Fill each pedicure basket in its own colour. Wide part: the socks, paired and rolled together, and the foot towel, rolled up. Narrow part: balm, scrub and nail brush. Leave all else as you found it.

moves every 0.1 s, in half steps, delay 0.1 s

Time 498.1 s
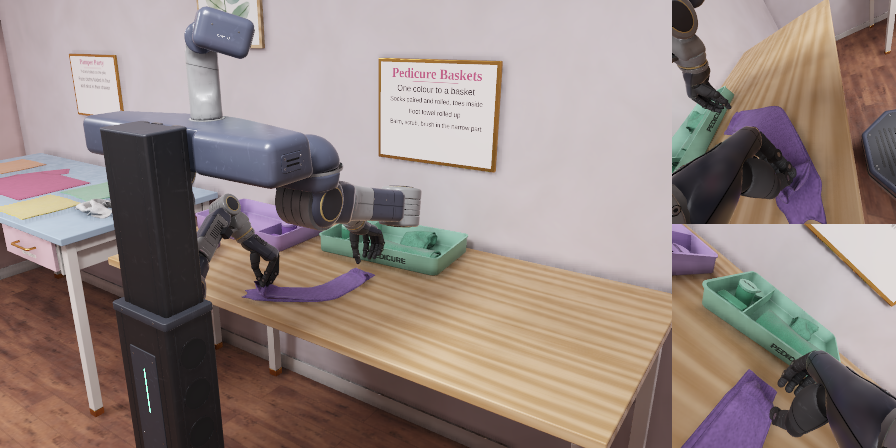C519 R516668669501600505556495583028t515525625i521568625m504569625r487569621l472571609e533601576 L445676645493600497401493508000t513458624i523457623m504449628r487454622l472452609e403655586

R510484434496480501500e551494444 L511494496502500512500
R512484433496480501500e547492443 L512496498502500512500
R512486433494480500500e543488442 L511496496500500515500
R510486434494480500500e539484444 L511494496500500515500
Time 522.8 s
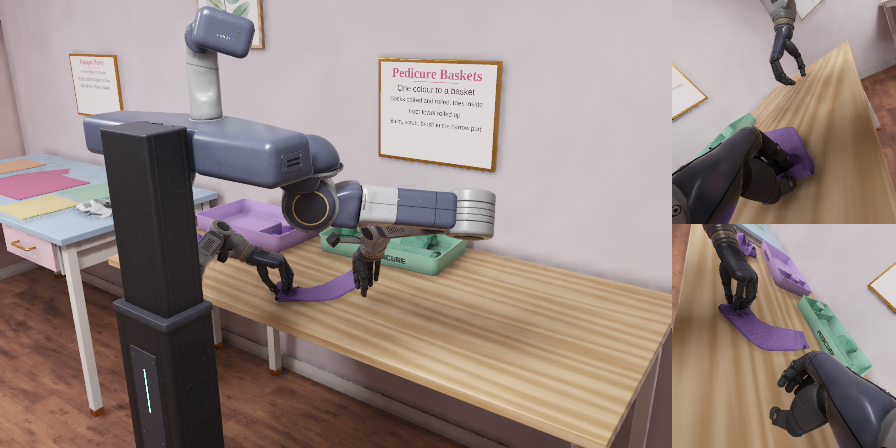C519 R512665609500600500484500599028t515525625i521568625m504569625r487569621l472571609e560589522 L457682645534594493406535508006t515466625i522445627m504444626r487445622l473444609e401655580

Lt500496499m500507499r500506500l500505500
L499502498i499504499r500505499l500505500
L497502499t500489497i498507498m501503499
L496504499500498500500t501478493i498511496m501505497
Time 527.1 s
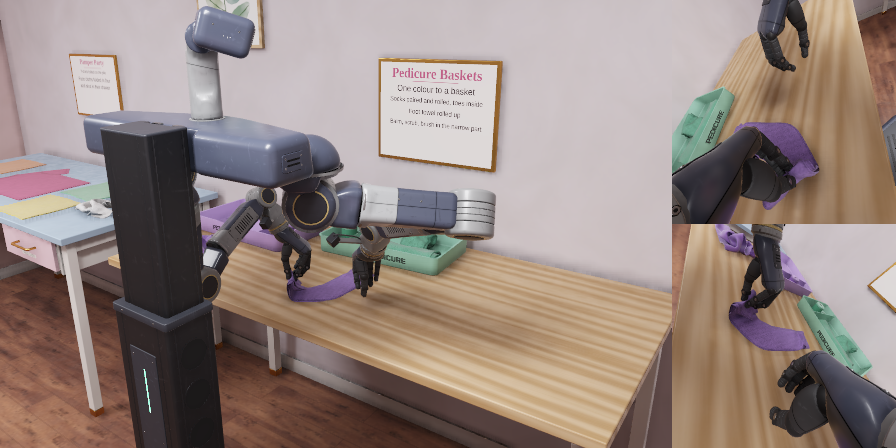C519 R512665609500600500484500599028t515525625i521568625m504569625r487569621l472571609e560589522 L466671644483599497401483502002t515465626i520448626m504448625r487452621l472451609e410654596

L504498499499500511500
L504498499501500510500
L504500499501498510500
L506500498499498511500
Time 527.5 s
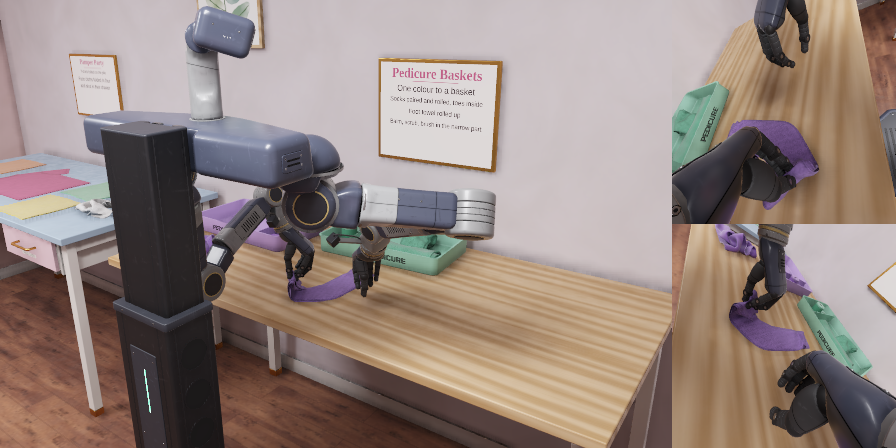C519 R512665609500600500484500599028t515525625i521568625m504569625r487569621l472571609e560589522 L467671644476597497403476501002t515465626i520448626m504448625r487452621l472451609e412653599

L508502498499498511500
L510502499501496510500
L510504499501496510500
L510504499499496511500
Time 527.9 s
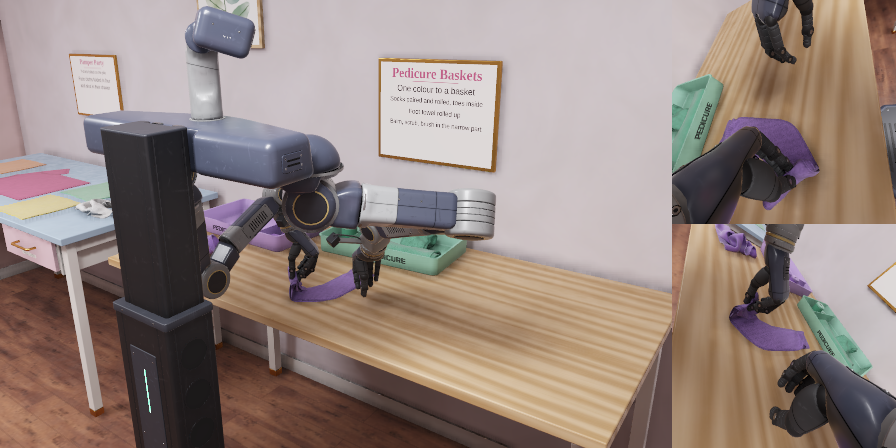C519 R512665609500600500484500599028t515525625i521568625m504569625r487569621l472571609e559589522 L469671644468595496405468499002t515465626i520448626m504448625r487452621l472451609e414652601

L510504499499496511500
L510504499501496510500
L513504500501496510500
L513504500499496511500
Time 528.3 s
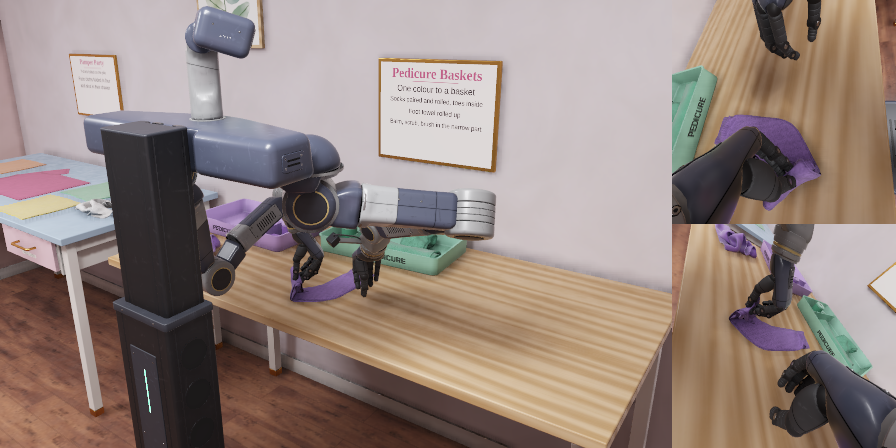C519 R512665609500600500484500599028t515525625i521568625m504569625r487569621l472571609e559589522 L471672644461592495408461496002t515465626i520448626m504448625r487452621l472451609e417651604

L510504499499496511500
L510504499501496508500
L512506498501496508500
L515506500499496509500
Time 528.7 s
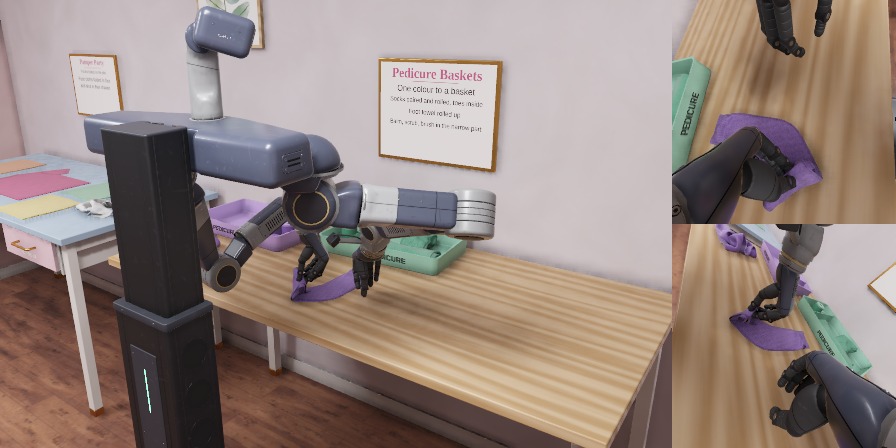C519 R512665609500600500484500599028t515525625i521568625m504569625r487569621l472571609e559589522 L474673644454588493412453493002t515465626i520448626m504448625r487452621l472451609e421650606

L515510501499494509500
L515510501501492508500
L517512501501492508500
L519512500500492506500
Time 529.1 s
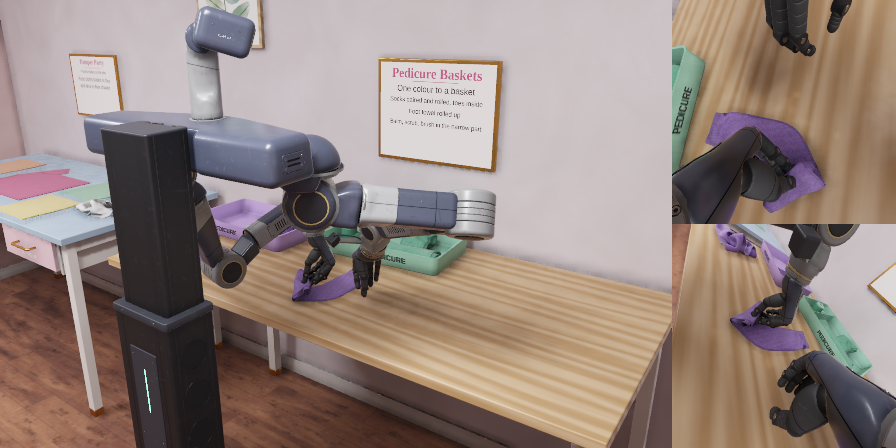C519 R512665609500600500484500599028t515525625i521568625m504569625r487569621l472571609e559589522 L477676644448585490416447489002t515465626i520448626m504448625r487452621l472451609e424648608

L517512501499492504500
L513512502499494504500
L509510501501496502500
L506508500500496500500
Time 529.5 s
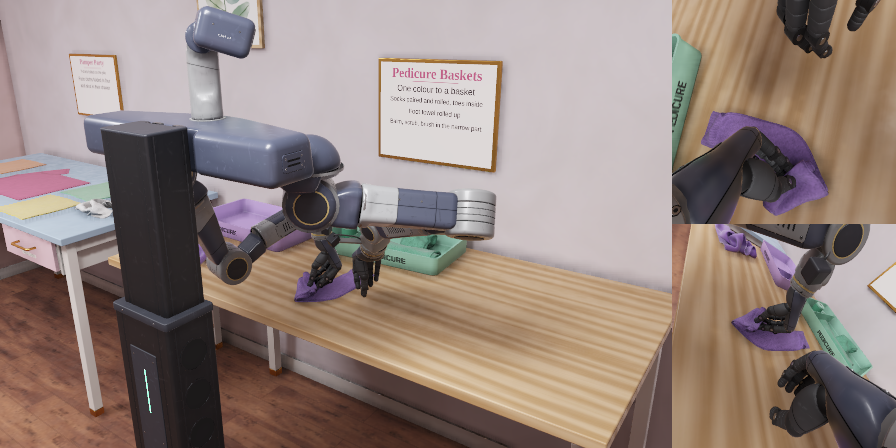C519 R512665609500600500484500599028t515525625i521568625m504569625r487569621l472571609e559589522 L481678645445583487419444486002t515465626i520448626m504448625r487452621l472451609e428647610

L502504499
L500500500500500500500
hold
hold
L500500500501500491500
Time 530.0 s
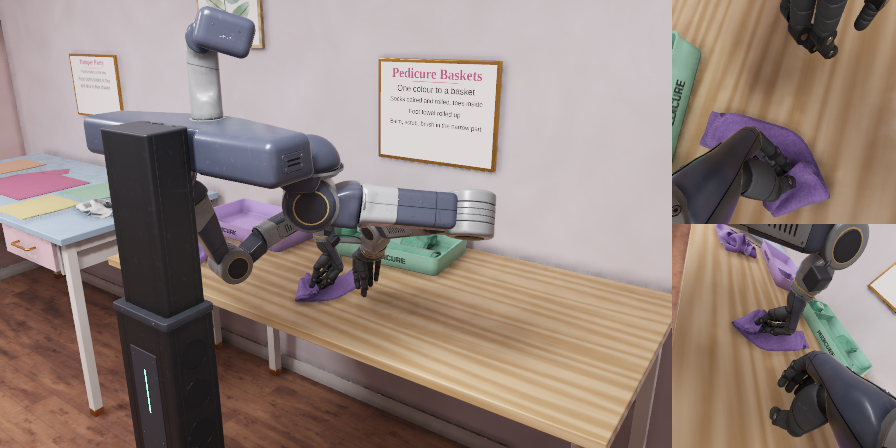C519 R512665609500600500484500599028t515525625i521568625m504569625r487569621l472571609e559589522 L482679645445582486419443485002t515465626i520448626m504448625r487452621l472451609e428646610

L502500499503500484500t502480492i500510496m500502498r500496501l499495501
L502500499503500482500t501496497i501496500m500492500r500489501l499487501
L504500501502500480500t500506499i500493499m500488500r500487500l500482500
L504500501504500480500t500509500i500486500m500487500r500486500
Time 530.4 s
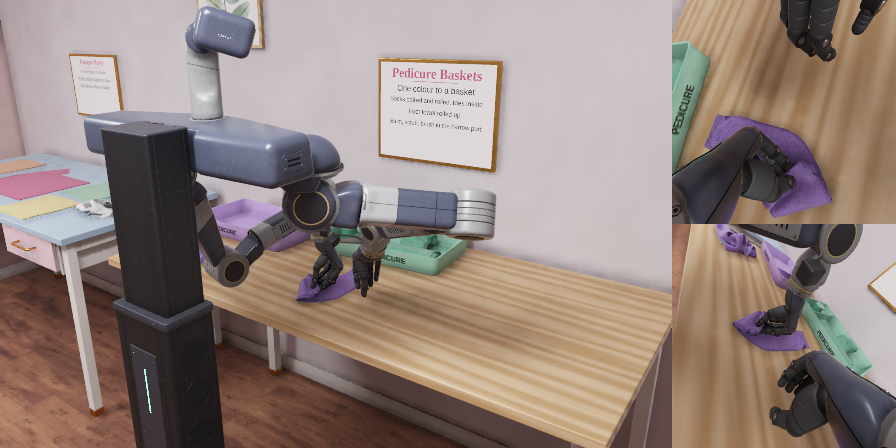C519 R512665609500600500484500599028t515525625i521568625m504569625r487569621l472571609e559589522 L483680645453587488414451484004t515464625i521446626m504445626r487448622l471447610e426648608

L502498499505500482500t500511500i500486499m500491500r501490499
L499500498t500506500i500492499m500496500l501496500
Lt500501500i500499499r500497500l501498500
Lm500501500
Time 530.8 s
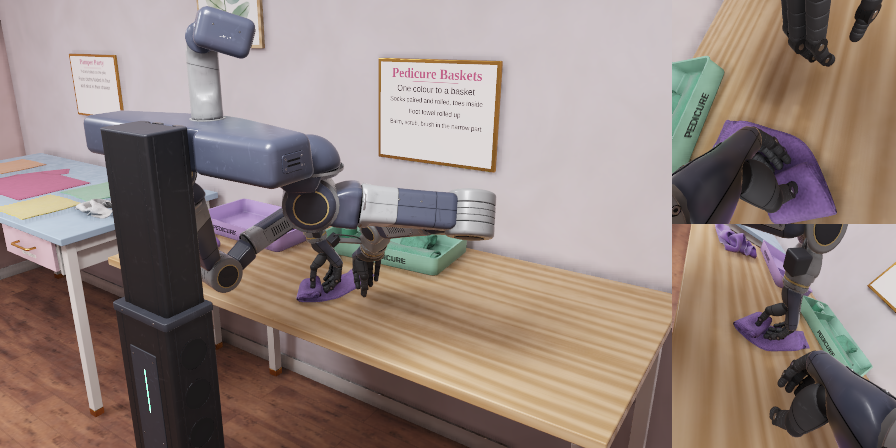C519 R512665609500600500484500599028t515525625i521568625m504569625r487569621l472571609e559589522 L484680645464593490409462483027t515474624i521432625m504433625r488434621l472433609e422650605

L498498501499500498500
hold
hold
hold
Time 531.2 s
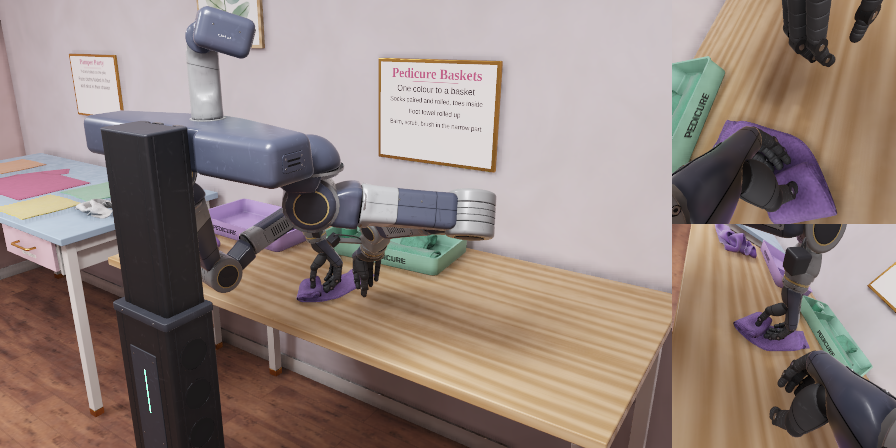C519 R512665609500600500484500599028t515525625i521568625m504569625r487569621l472571609e559589522 L485680645464593490409463483024t515473625i521434625m504434625r487433622l473431610e422650605

L504500499501500497500t500504500i500496501m500496500r500496500l500496500
L511498501502500493500t500505500i500495501m500495500r500495500l500495500
L515492501503500489500i500496500
L518484503502500487500
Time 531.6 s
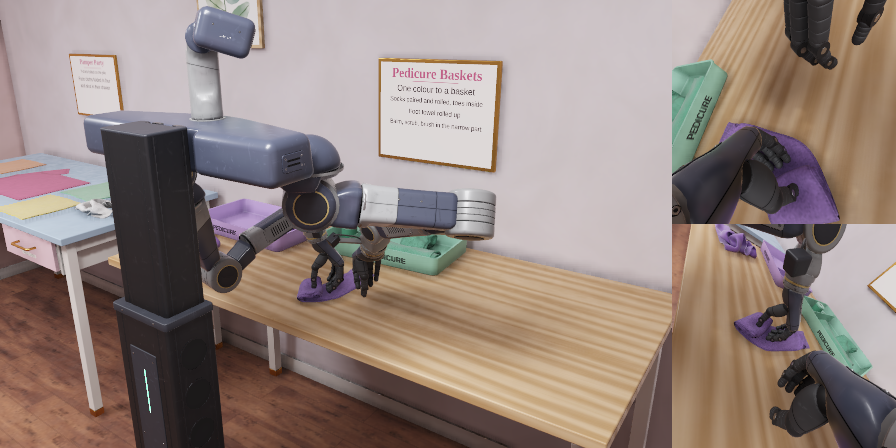C519 R512665609500600500484500599028t515525625i521568625m504569625r487569621l472571609e559589522 L486680645467594491408466483032t515477625i521430626m504430625r487429622l473427610e422650605

L515474501502502487500
L509466501502504487500
L500470500503504484500
L491476499503504484500
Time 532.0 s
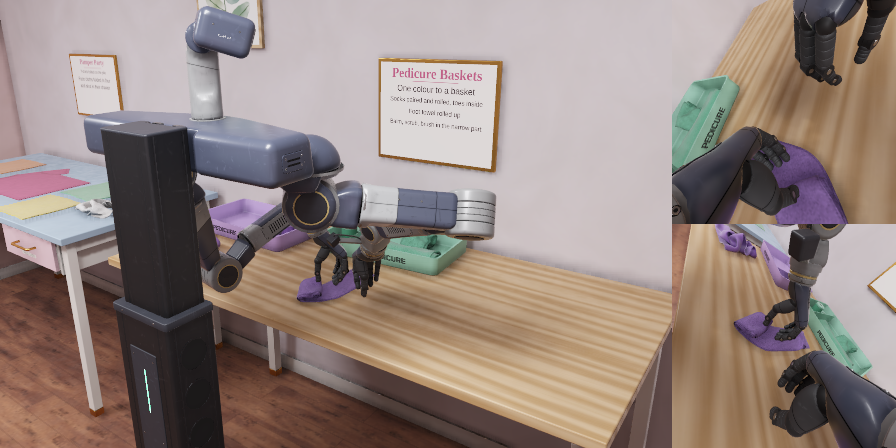C519 R512665609500600500484500599028t515525625i521568625m504569625r487569621l472571609e559589522 L490674646477597493404476484034t515478625i521429625m504429625r487428622l473426610e422650605

L487480498501504485500
L486482496502504487500
L486484496502504487500
L485484499501504485500
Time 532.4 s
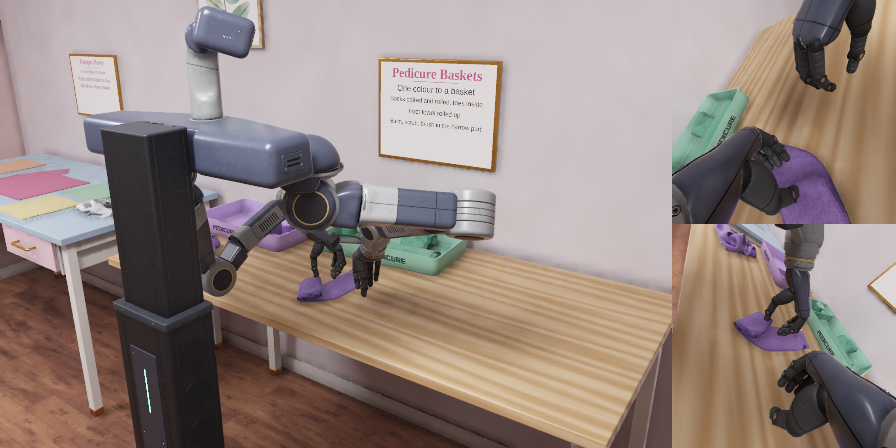C519 R512665609500600500484500599028t515525625i521568625m504569625r487569621l472571609e559589522 L488670646488599496402487487034t515478625i521429625m504429625r487428622l473426610e418651602

L487482498500504485500
L486484496500504487500
L482488497502504487500
L480492498501504485500
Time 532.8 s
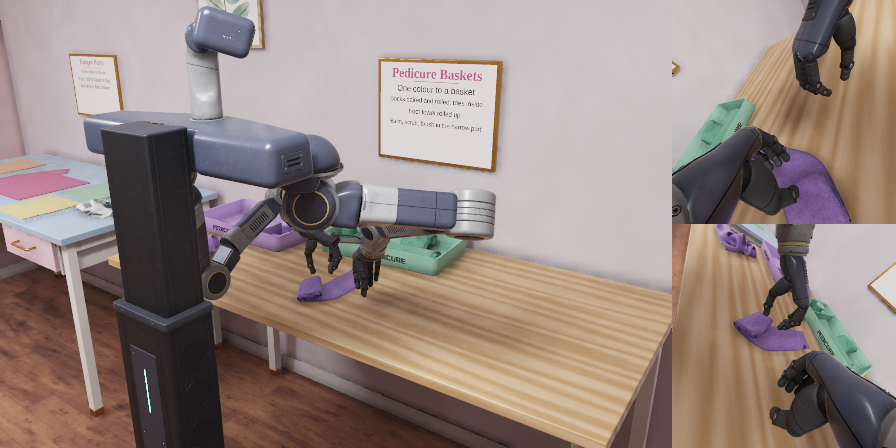C519 R512665609500600500484500599028t515525625i521568625m504569625r487569621l472571609e559589522 L486667645498600497401498490034t515478625i521429625m504429625r487428622l473426610e415653600

L478496497501504485500
L476500497500504485500
L474502498500504485500
L476502497501502485500
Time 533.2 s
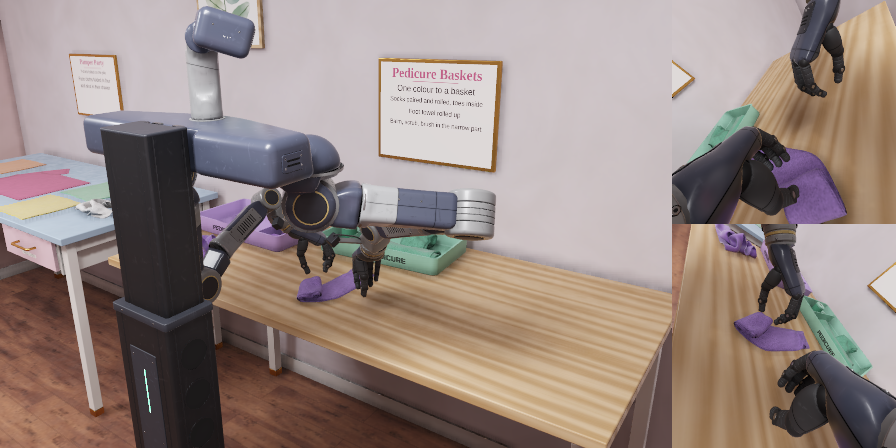C519 R512665609500600500484500599028t515525625i521568625m504569625r487569621l472571609e559589522 L482666645509600497401509493034t515478625i521429625m504429625r487428622l473426610e410654595

L477502499501502485500
L476502497500504485500
L474502498500504485500
L476502497500502487500
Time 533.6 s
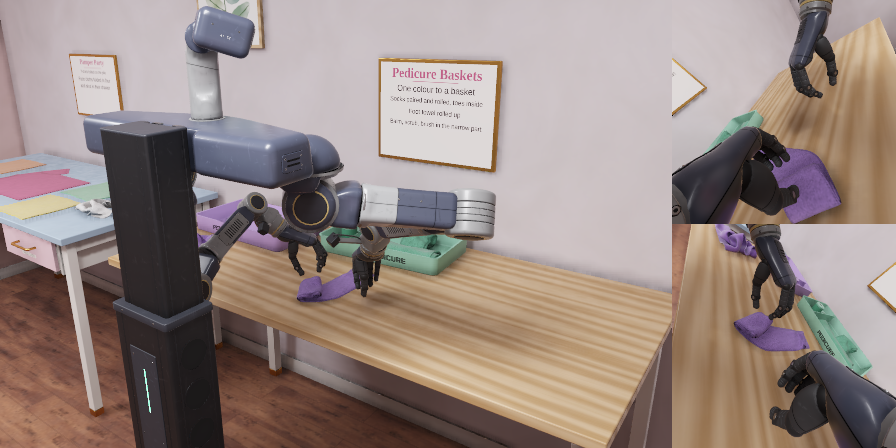C519 R512665609500600500484500599028t515525625i521568625m504569625r487569621l472571609e560589522 L477667644521598497402520495034t515478625i521429625m504429625r487428622l473426610e405655590

L479500498502502487500
L481500500501502489500
L485500499499502492500
L489500499500502494500
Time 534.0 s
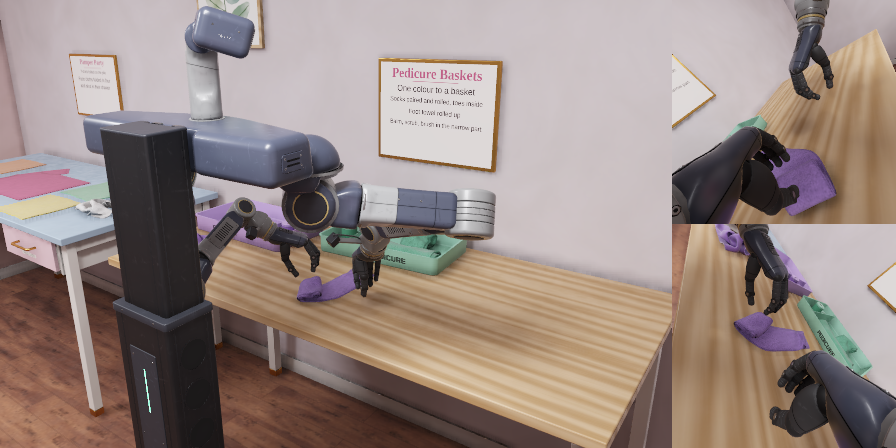C519 R512665609500600500484500599028t515525625i521568625m504569625r487569621l472571609e560589522 L473667644529596498404529497034t515478625i521429625m504429625r487428622l473426610e402655585

hold
hold
hold
L494518495499504498500t500501500i500499500m500499500r500499500l500499500
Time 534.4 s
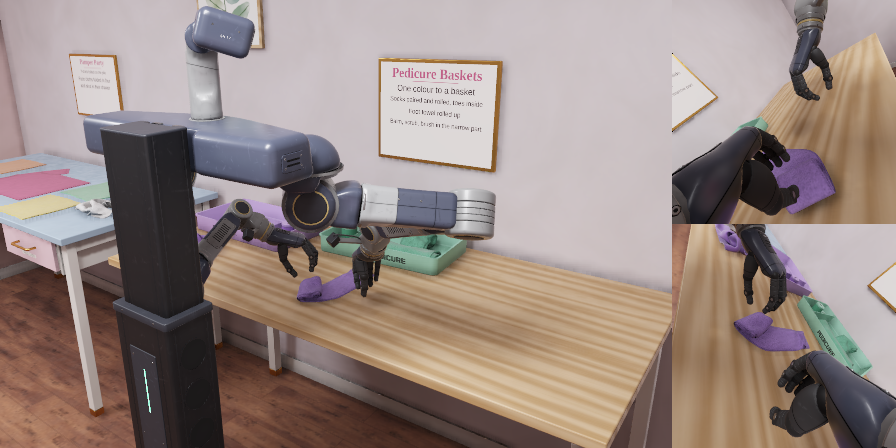C519 R512665609500600500484500599028t515525625i521568625m504569625r487569621l472571609e560589522 L473667644531595498405531497034t515478625i521429625m504429625r487428622l473426610e402655584

L490536495501508496500
L490542495501506496500i500499500
L492540496500506494500
L495542497500504494500
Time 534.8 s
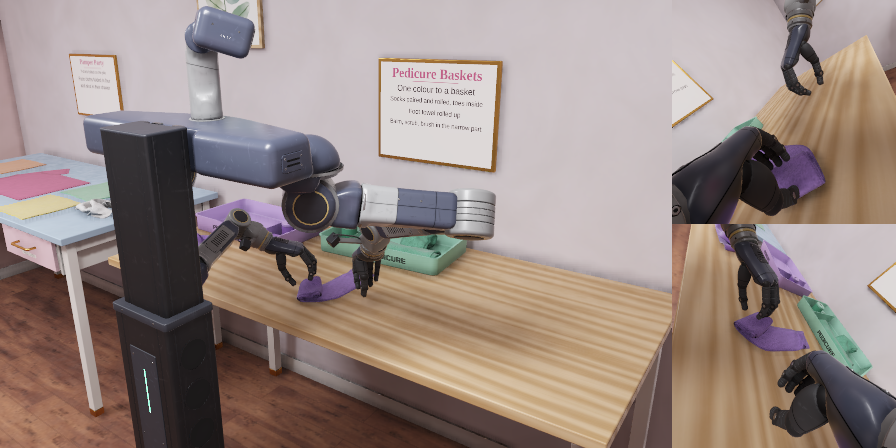C519 R512665609500600500484500599028t515525625i521568625m504569625r487569621l472571609e560589522 L471674643534594496406534501036t515479625i521428625m504428625r487427622l473426610e400655582

L497540499500500494500
L499524498
hold
hold
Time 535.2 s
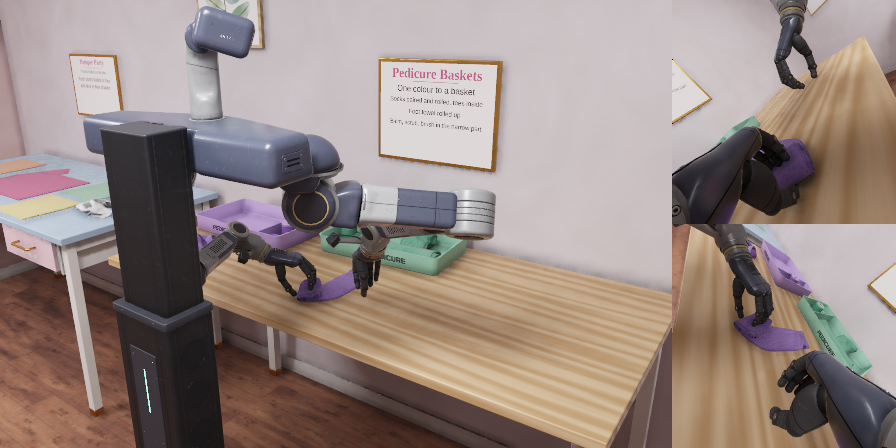C519 R512665609500600500484500599028t515525625i521568625m504569625r487569621l472571609e560589522 L471681643537593496407537502036t515479625i521428625m504428625r487427622l473426610e399655580

hold
L498500501
hold
L500502500
L499504498
L499504498
L499504498
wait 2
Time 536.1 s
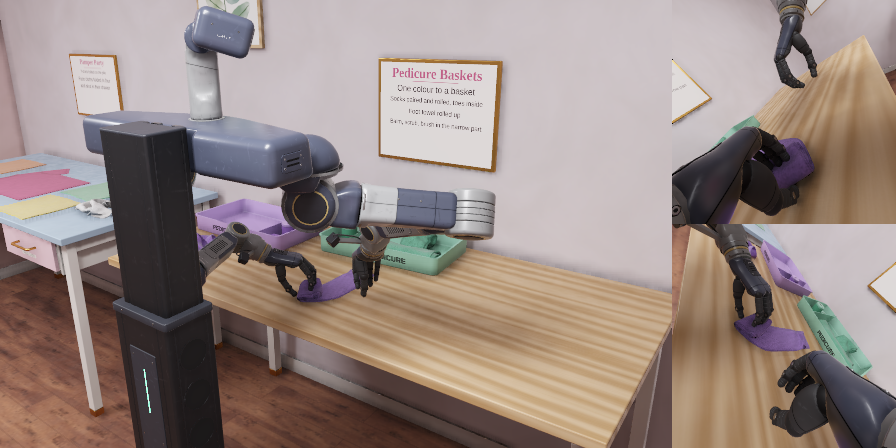C519 R512665609500600500484500599028t515525625i521568625m504569625r487569621l472571609e559589522 L471681643537593496407537502035t515478624i521428625m504428625r487427622l473426610e399655580

L501504497t500495500i500504500m500505500r500506500l500504500
L504504499
L504502499t500495500i500504500m500505500r500506500l500504500
L504500499t500496500i500504500m500505500r500506500l500505500
L504500499t500496500i500504500m500505500r500506500l500505500
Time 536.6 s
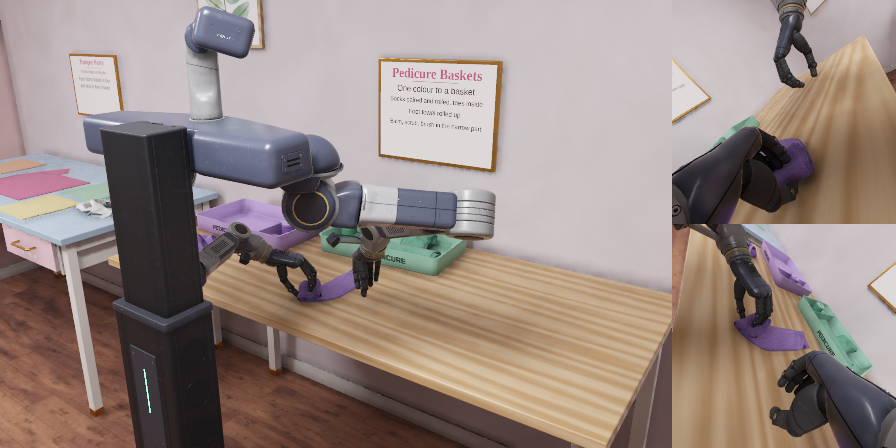C519 R512665609500600500484500599028t515525625i521568625m504569625r487569621l472571609e559589522 L472681643537593496407537502026t515473624i521432625m504433625r487433622l473430610e399655580

L504500499499502498500t500496500i500504500m500505500r500506500l500505500
L504500499t500496500i500505500m500506500r500506500l500506500
L504500499t500496500m500506500r500506500l500506500
L506502498t500495500i500505500m500506500r500506499l500506500
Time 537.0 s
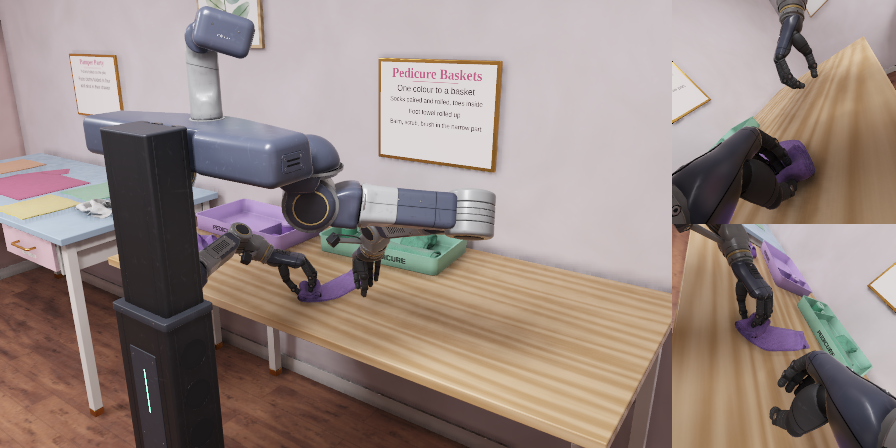C519 R512665609500600500484500599028t515525625i521568625m504569625r487569621l472571609e560589522 L473681643537593495407538503016t515469625i521437625m504438626r487440622l472437610e400655581

L506504498t500495500i500505500m500506500r500507499l500506500
Lt500494500i500505500m500506499r501506499l500506500
L504502499t500493499i500505500m500507499r501506500l500506500
Lt500492499i500506500m500502499r501506500l500506500
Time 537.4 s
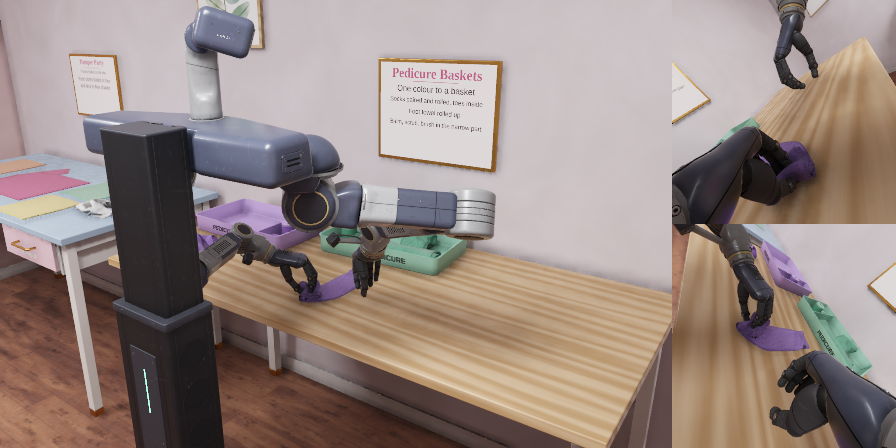C519 R512665609500600500484500599028t515525625i521568625m504569625r487569621l472571609e560589522 L475681643538593495407538503009t515467625i521442626m504443626r487446622l472444610e400655581

Lt500496499i500507499r500506500l500506499
Li500508499
Li500509498
Lt501486496i499507497m500503499r500502499l501499500
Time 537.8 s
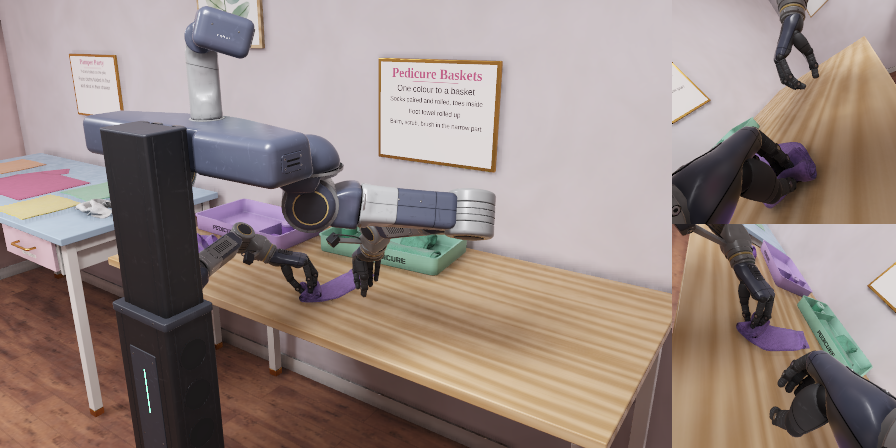C519 R512665609500600500484500599028t515525625i521568625m504569625r487569621l472571609e559589522 L475681643538593495407538503008t515467626i521445627m504444625r487450623l472450609e400655582

Lt502477492i499510495m500505498l501499500
Lt503469489i498513494m501507497
Lt503471489
hold
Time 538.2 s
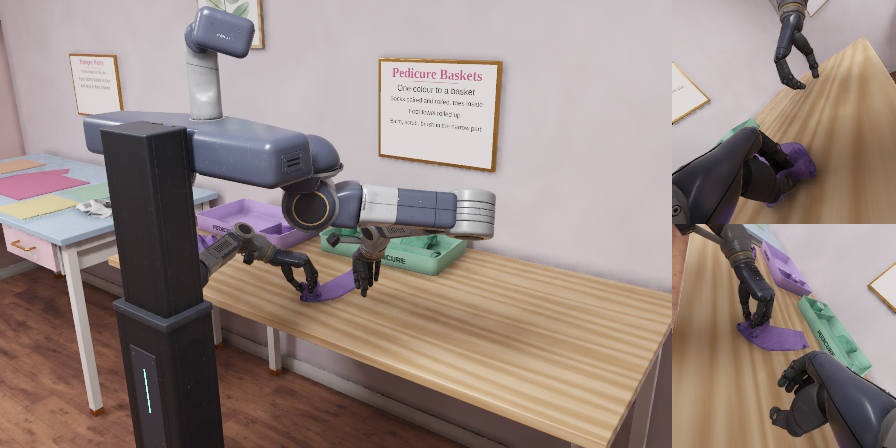C519 R512665609500600500484500599028t515525625i521568625m504569625r487569621l472571609e559589522 L475681643538593495407538503004t515464625i521445626m504445625r487450623l473450609e400655582

hold
Lr501504498
hold
hold
Lr501504498
hold
hold
Lr501504498
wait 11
L501498497499498504500
L504492499498498507500
L508486499499498511500
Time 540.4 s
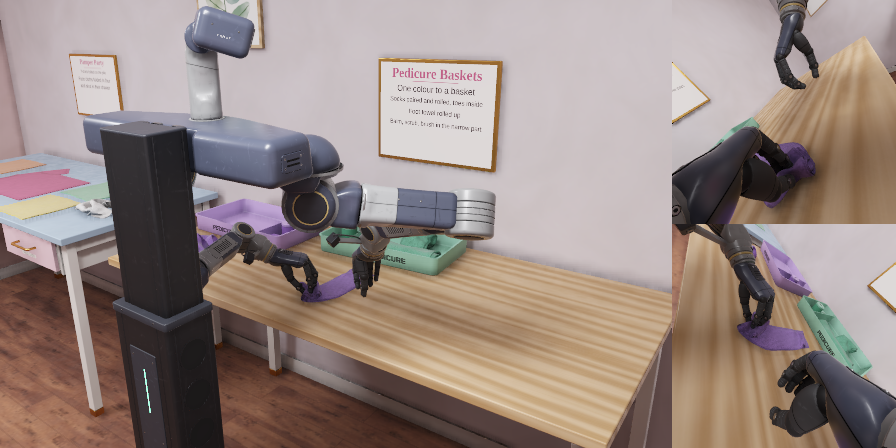C519 R512665609500600500484500599028t515525625i521568625m504569625r487569621l472571609e559589522 L475681643537593496407537503004t515463625i521444627m504445625r487451622l473450609e400655582

L512480498500496515500
L512476498500496515500
L512474498500496515500
L513480500500494515500
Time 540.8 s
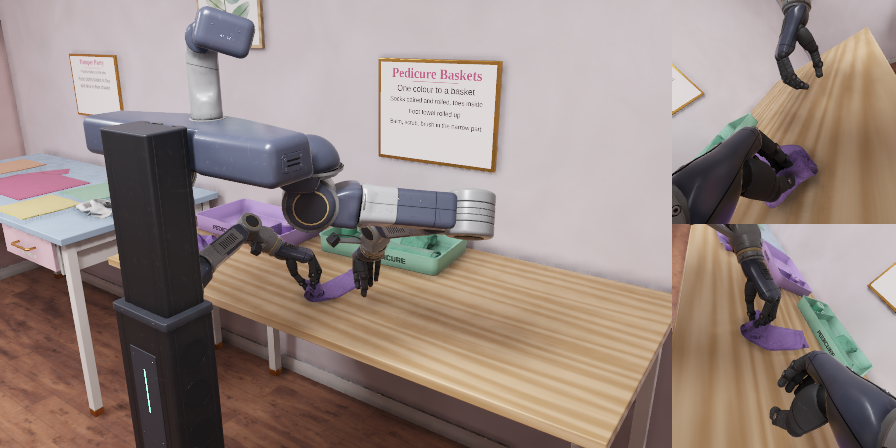C519 R512665609500600500484500599028t515525625i521568625m504569625r487569621l472571609e559589522 L477677643528596496404528500004t515463625i521444627m505445625r487452621l473450609e402655585

L513482502500492513500
L513486502498492513500
L511486503500490513500
L511486503500490513500
